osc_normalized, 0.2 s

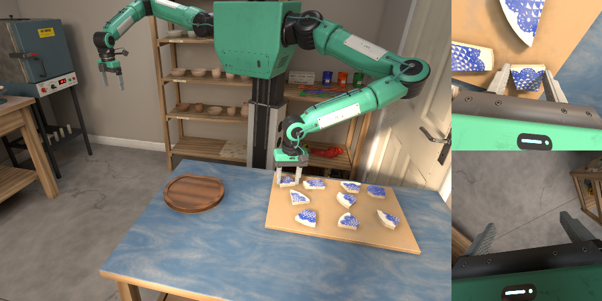R 421 -572 240, 0 0 -100, 0 100 0, 110. L 407 352 31, 0 0 -100, 57 -82 0, 56. Base. Camera 1214 635 611, -72 -50 -48, -56 83 -1

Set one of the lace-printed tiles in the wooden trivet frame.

[0.000, 0.000, 0.000, 0.000, 0.000, 0.000, -1.00, 0.001, -0.003, 0.047, -0.005, -0.009, 0.014, 0.09, 0.000, 0.000, 0.000]
